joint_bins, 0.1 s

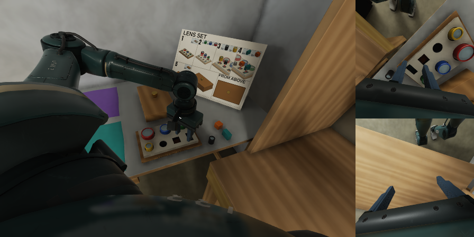R joints 126 70 -114 138 -75 89 -115, 297 -251 1071, 0 -1 -100, 0 100 -1, 110. L joints 87 66 -103 123 80 -78 61, 367 270 929, 1 1 -100, -6 100 1, 41. Torso joints 441. Base. Head 41 46. Camera 90 53 1371, 52 46 -72, 66 -75 0

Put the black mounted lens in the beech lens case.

128 128 128 128 128 128 128 255 127 117 130 117 131 128 122 95 128 128 128 128 128 128
